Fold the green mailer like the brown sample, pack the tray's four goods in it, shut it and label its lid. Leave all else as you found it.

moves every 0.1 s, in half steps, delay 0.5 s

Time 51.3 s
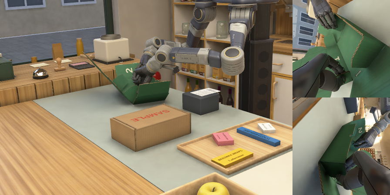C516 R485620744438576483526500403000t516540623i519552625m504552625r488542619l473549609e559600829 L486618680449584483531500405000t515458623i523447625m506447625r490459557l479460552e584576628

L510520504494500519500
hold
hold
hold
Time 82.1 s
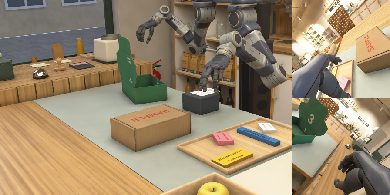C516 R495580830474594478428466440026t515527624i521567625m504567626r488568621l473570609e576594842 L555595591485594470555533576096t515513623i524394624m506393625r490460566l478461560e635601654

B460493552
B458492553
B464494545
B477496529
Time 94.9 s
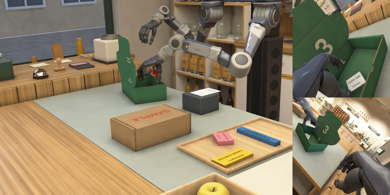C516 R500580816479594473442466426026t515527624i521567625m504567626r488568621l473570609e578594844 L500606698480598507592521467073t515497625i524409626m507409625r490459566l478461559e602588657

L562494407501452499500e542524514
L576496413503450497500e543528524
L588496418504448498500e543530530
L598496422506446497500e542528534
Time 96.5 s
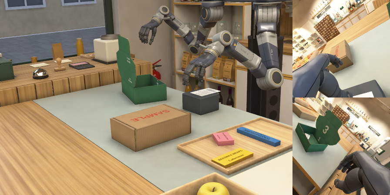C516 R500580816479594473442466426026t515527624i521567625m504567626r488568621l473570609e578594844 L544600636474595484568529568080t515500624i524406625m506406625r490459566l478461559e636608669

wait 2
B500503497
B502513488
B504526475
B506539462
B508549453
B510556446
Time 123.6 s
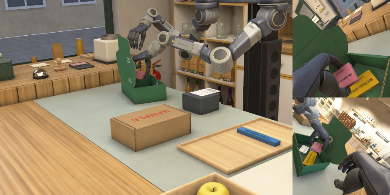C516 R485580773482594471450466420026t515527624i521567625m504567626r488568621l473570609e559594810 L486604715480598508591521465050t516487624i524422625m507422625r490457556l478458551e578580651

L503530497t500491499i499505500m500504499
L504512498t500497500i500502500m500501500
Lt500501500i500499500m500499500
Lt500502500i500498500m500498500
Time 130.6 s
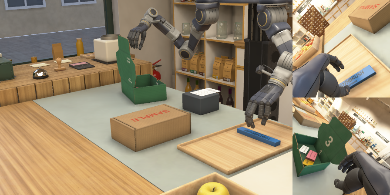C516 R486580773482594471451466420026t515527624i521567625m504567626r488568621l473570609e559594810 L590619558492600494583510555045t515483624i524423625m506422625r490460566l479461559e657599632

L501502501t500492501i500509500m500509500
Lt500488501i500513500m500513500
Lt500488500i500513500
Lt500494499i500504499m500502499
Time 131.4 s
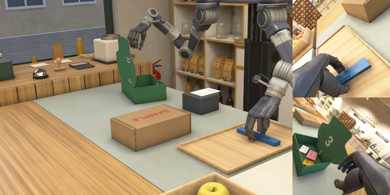C516 R486580773482594471450466420026t515527624i521567625m504567626r488568621l473570609e559594810 L590628558500600500584500555033t515478625i524430626m506431626r490460566l479461560e655599631

Lt501488497m499506498r500500497l501499497
hold
Lr500500497l500500498
L504480501495500509500r500500497l500500498
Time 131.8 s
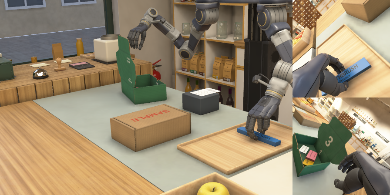C516 R486580773482594471451466420026t515527624i521567625m504567626r488568621l473570609e559594810 L591628558500600500583499555024t515474625i524435625m507434625r490460564l479461558e655599631

L506442503485500522500e516512524
L499408513484502526500i499507498r499499497l500499498e518508519
L485392530491506519500e511494497
L470406546496512510500e504488484
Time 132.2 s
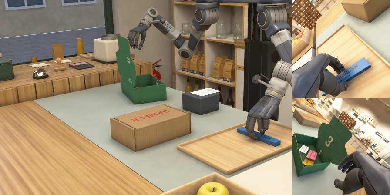C516 R486580773482594471450466420026t515527624i521567625m504567626r488568621l473570609e559594810 L590628558500600500584500555023t515473624i524435625m506435625r491460561l479460555e655599631

L457442561499516504500r500499499l500499499e496496493
L447472574500518503500e487506505
L442486585500518503500e486514512
L437490591500520506500r500498499e484516515
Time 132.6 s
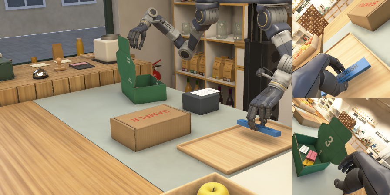C516 R486580772482594471451466420026t515527624i521567625m504567626r488568621l473570609e559594810 L590617559488599492583514554023t515473624i524435626m506435625r491460558l479460553e658600634

L434492597500522506500
L430492601500522506500
L427494604500522506500
L427496604499520504500e473508505
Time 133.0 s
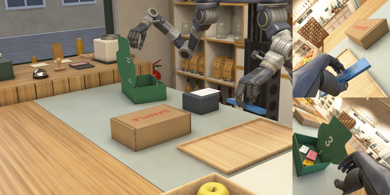C516 R486580773482594471451466420026t515527624i521567625m504567626r488568621l473570609e559594810 L581603571482598492587520544023t515473624i524435625m506435625r490459557l478458552e657600633

L428498603499520504500e473504499
L430498599500520506500e469504498
L431498597500518506500e463502496
L431500594500516506500e460500493
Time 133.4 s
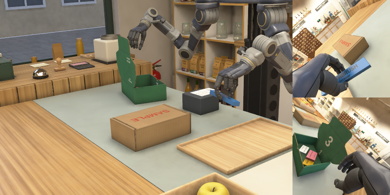C516 R486580773482594471450466420026t515527624i521567625m504567626r488568621l473570609e559594810 L565601592477597494593523530023t515473624i524435625m506435625r490457556l478458551e652603636

L430500593500516506500e456496489
L428500592500516506500e450492486
L428500592500514506500e444490486
L431500591502514504500
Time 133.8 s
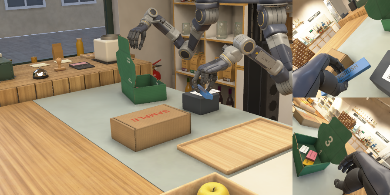C516 R486580773482594471450466420026t515527624i521567625m504567626r488568621l473570609e559594810 L549601615474596497595526515023t515473624i524435625m506435625r490457556l478458551e646605637

L432500593502514504500
L432500593500514506500
L435502596499514504500
L441502595499514504500e429478502
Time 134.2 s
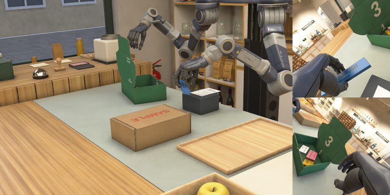C516 R486580773482594471450466420026t515527624i521567625m504567626r488568621l473570609e559594810 L532601636471596501596529503023t515473624i524435625m506435625r490457556l478458551e636604634

L445500597497514503500e428474507
L450502601497514500500e424472517
L453504603497516497500e422468525
L454504605497516494500e419464531
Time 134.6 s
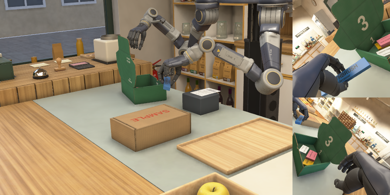C516 R486580773482594471450466420026t515527624i521567625m504567626r488568621l473570609e559594810 L516601657468595504595532493023t515473624i524435625m506435625r490457556l478458551e621601632

L455506606497516492500e416460540
L457508608498516490500e418456549
L460508607498516487500e423450559
L472504583498512490500
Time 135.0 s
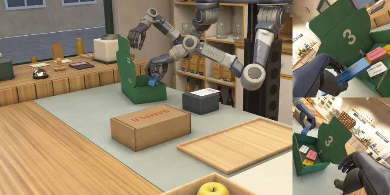C516 R486580773482594471450466420026t515527624i521567625m504567626r488568621l473570609e559594810 L503602679469595506593532482023t515473624i524435625m506435625r490457556l478458551e604595634

L489500539
hold
hold
hold
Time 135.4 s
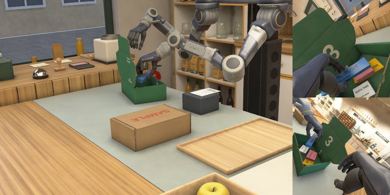C516 R485580773482594471450466420026t515527624i521567625m504567626r488568621l473570609e559594810 L492604703476597507592525470023t515473624i524435625m506435625r490457556l478458551e586586643

hold
hold
L504500498
hold
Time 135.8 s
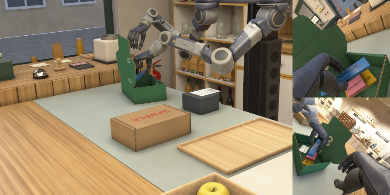C516 R485580773482594471450466420026t515527624i521567625m504567626r488568621l473570609e559594810 L488604715481598508591521464023t515473624i524435625m506435625r490457556l478458551e579581650

hold
hold
hold
L493542499492494479500
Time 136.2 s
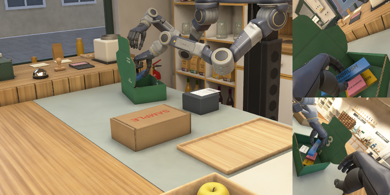C516 R485580773482594471450466420026t515527624i521567625m504567626r488568621l473570609e559594810 L488604714480598508591521465023t515473624i524435625m506435625r490457556l478458551e579581650

L484580499486486462500
L489570500489490471500
L499542501t500491498i499505499m500504499
L504520498499498499500t500497500i500502500m500501500
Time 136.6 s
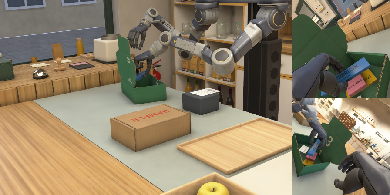C516 R486580773482594471450466420026t515527624i521567625m504567626r488568621l473570609e559594810 L489605714480598508591521465023t515473624i524435625m506435625r490457556l478458551e579581650

Lt500501500i500499500m500499500
Lt500502500i500498500m500498500
Lt500503500i500496500m500497500
Lt500504500i500496500m500496500
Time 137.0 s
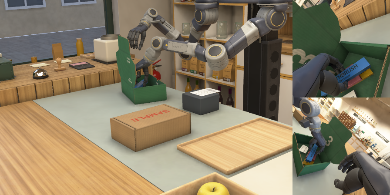C516 R485580773482594471450466420026t515527624i521567625m504567626r488568621l473570609e559594810 L487618714500600500595500470023t515473624i524435625m506435625r490457556l478458551e574577657

Li500495500m500496500r500502504l501502502
Lt501502500m500497500r500501504l500501503
Lm500498500r500502507l501502506
Lr500500504
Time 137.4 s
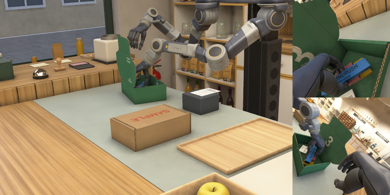C516 R486580773482594471451466420026t515527624i521567625m504567626r488568621l473570609e559594810 L487620713500600500596500470027t514476625i523433626m506433625r490457556l478458551e574578658

Lr500500504l500500503
Lr500500502l500500502
Lr500500502l500500502
hold
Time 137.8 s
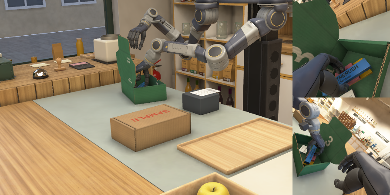C516 R486580773482594471450466420026t515527624i521567625m504567626r488568621l473570609e559594810 L487620714500600500596500470035t515479625i524428626m506429625r490458559l478460554e574578658

Lr500501501
L504492498501502501500r500501501
L508460497505502513500
L514428494508504524500t500495500i500504500m500504500e520510458
L526426484510508531500t500494499i500503499m500502499e535522445
L536442476512512531500t500496500i500504500m500503500e549536445
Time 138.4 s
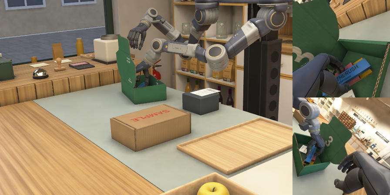C516 R486580773482594471450466420026t515527624i521567625m504567626r488568621l473570609e559594810 L487620714500600500596500470036t515479625i524428626m506428625r490459565l479461559e574578658

L540460472509508522500t500496499i500503499m500502499e548536455
L539472468506502514500t499500500i500501500m500501500e543528466
L538478465505500510500e541524470
L540480460503500508500t500501500
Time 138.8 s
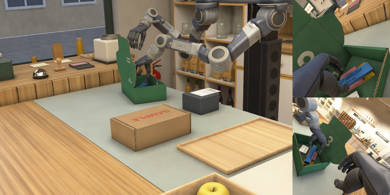C516 R485580773482594471450466420026t515527624i521567625m504567626r488568621l473570609e559594810 L488610713488599504594513468032t515477625i524430626m506430625r490460565l479461559e576579653

L544482456502498507500
L545482455500498506500
L546484450500498506500
L546486445503496506500
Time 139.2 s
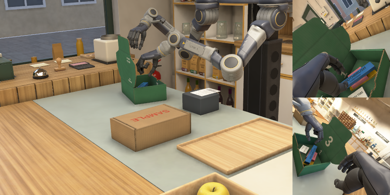C516 R486580773482594471451466420026t515527624i521567625m504567626r488568621l473570609e559594810 L496601706472596511589530465026t515473624i523433625m506432625r490460565l479461559e587587643

L550486440502494504500e560522480
L553486437502494504500e562518481
L553488435502492504500e568522489
L554490430500490503500e571522498
